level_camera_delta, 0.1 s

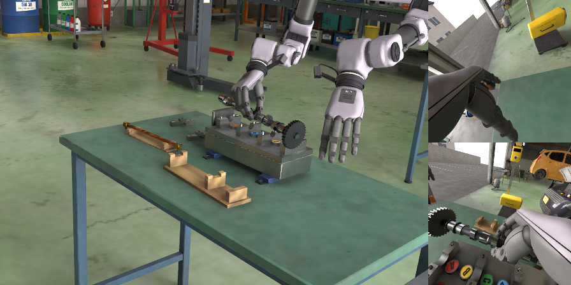R 144 439 1517, 24 90 -37, -76 -7 -64, 15, tips 15 30 124, 22 65 125, 5 55 125, -12 43 56, -28 40 50. L 290 400 1156, 0 100 0, 34 0 94, 96, tips 15 12 123, 26 -105 124, 5 -106 125, -16 -106 122, -40 -102 103. Base. Camera 609, 2 33 94, 100 -6 0

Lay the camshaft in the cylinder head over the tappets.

R525506528498498498485t505532486i499484495m500487492r500500500l500500500 L499500499500500500500 B500500500
